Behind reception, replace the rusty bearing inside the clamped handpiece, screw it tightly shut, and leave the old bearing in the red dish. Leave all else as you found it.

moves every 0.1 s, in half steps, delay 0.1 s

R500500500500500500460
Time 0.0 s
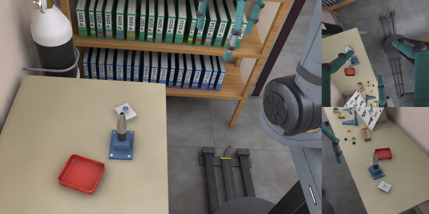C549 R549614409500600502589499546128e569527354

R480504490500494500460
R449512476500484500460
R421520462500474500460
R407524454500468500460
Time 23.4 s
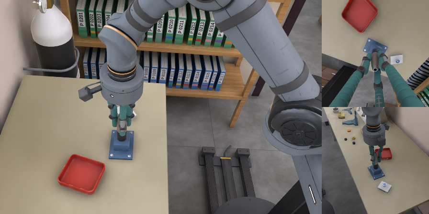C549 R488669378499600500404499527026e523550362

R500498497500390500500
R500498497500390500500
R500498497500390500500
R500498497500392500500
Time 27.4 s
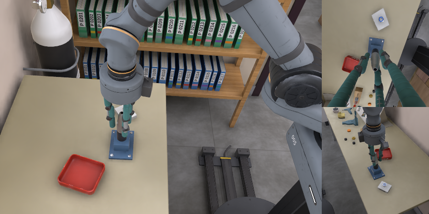C549 R488668377499600500570501571037e525549371

R500500500500610500500
R500500500500610500500
R500500500500608500500
R500500500500608500500
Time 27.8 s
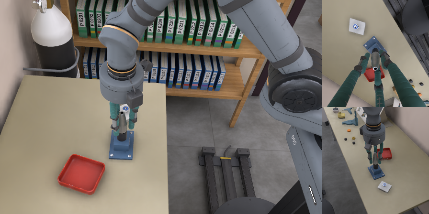C549 R488668377499600500600501495037e525548370

R500502500500610500500
R500502500500610500500
R500500500500608500500
R500500500500608500500
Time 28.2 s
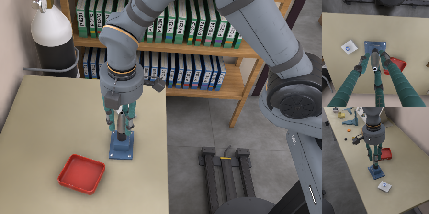C549 R488668377499600500564500423037e524548368

R500500500500610500500
R500500500500610500500
R500500500500610500500
R500502500500610500500
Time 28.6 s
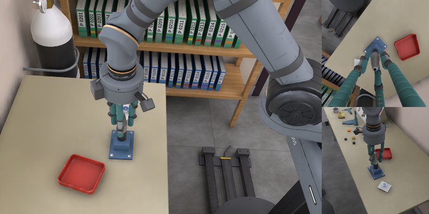C549 R488668377499600500486500401037e524548367

R500502500500610500500
R500500500500608500500
R501500499500608500500
R501500499500610500500
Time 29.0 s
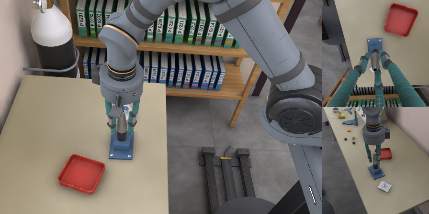C549 R488668377499600500417499444037e523549365

R500500500500610500500
R500500500500610500500
R500502500500610500500
R500502500500608500500
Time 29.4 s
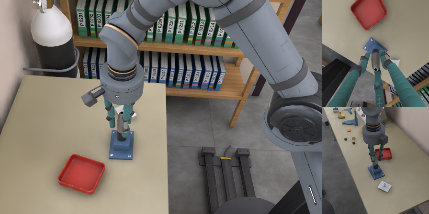C549 R488668377499600500403499525037e524550363

R500500500500610500500
R500500500501610499500
R500500500501610499500
R500502500500608500500
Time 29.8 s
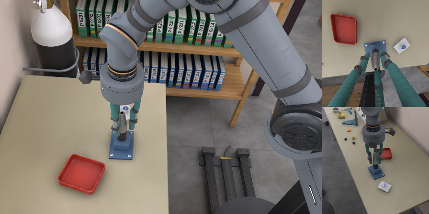C549 R488668377499600500454500589037e524551361

R500502500500610500500
R500500500500610500500
R500500500500580500500
R503500500500534500500
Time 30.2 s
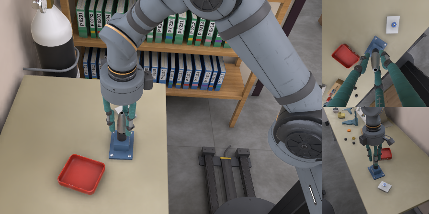C549 R487669377499600500535501594037e525553359

hold
R500500500
R499500499500500500463
hold
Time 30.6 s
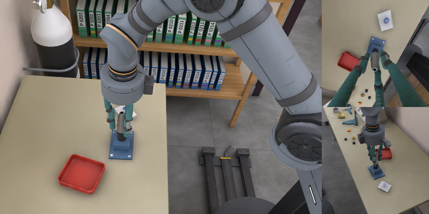C549 R488669377499600500549501587037e525553359

R500500500
hold
hold
hold
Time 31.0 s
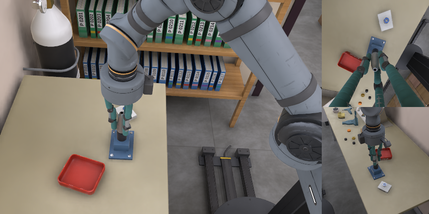C549 R488669377499600500549501587027e525553359

hold
hold
hold
R501500499500470500500
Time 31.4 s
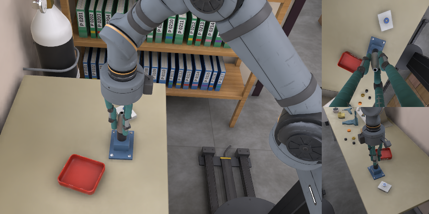C549 R488669377499600500549501587026e525553359

R501500499500426500500
R501500499500398500500
R501500499500390500500
R501500499500390500500
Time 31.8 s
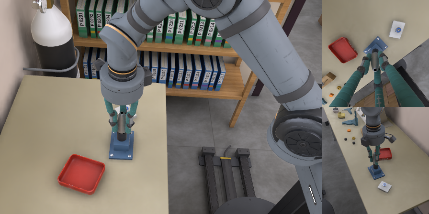C549 R488669378499600500504500600026e525552360

R500500497500390500500
R500500497500390500500
R500500497500390500500
R500500497500390500500
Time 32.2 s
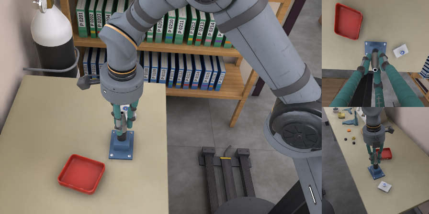C549 R488669378499600500422500562026e524551362

R500500497500390500500
R500500497500390500500
R500500497500388500500
R500500497500390500500
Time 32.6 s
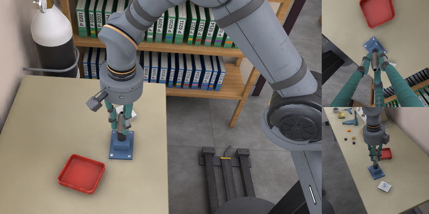C549 R488669378500600500401500483026e523550363

R500500497500390500500
R500500497499390501500
R500500497499390501500
R500500497500390500500
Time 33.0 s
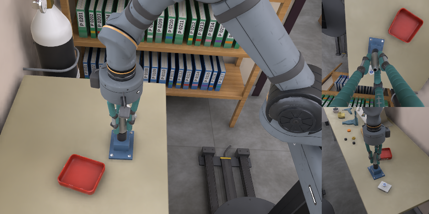C549 R488669378500600500438500422026e523549365

R500500497500390500500
R501500499500390500500
R501498499500392500500
R500498500499392499500
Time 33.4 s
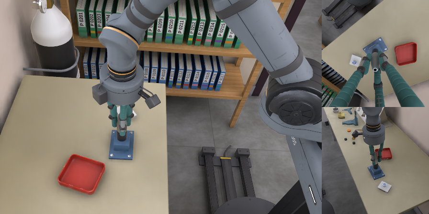C549 R488668377499600501528501404026e523549367

R500500500499392499500
R500500500500392500500
R500498500500390500500
R500496500500388500500
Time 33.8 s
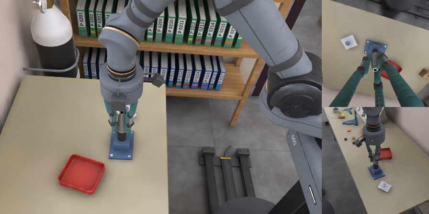C549 R488668377499600500590501456026e524549369

R500498500500390500500
R500498500500390500500
R500498500500390500500
R499496501500392500500
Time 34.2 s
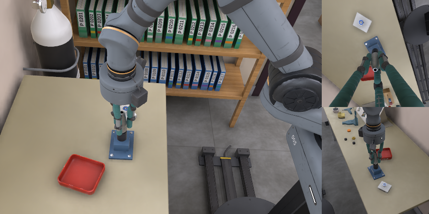C549 R488668377499600500593500538026e525549370

R499496501500392500500
R500498500500418500500
R500500500499464501500
hold
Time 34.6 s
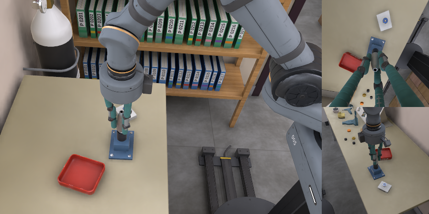C549 R488667377499600500552500586026e526549372

hold
R500496500
R500482500501504499500
R500466500501508499500
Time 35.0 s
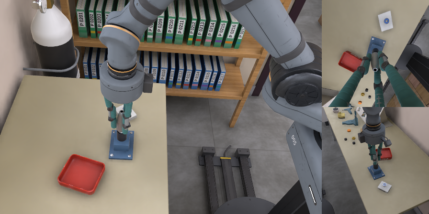C549 R488667377499600500549501587026e526549372

R500456500500510500500
R500452500500508500500
R501454496499508499500
R501456490499508499500
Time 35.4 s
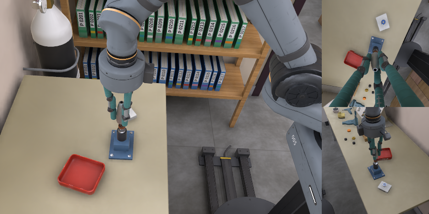C549 R488657377499600500554501584026e531544371

R506468473501508499500
R510484453501508499500
R513510434500508500500
R517536424500508500500
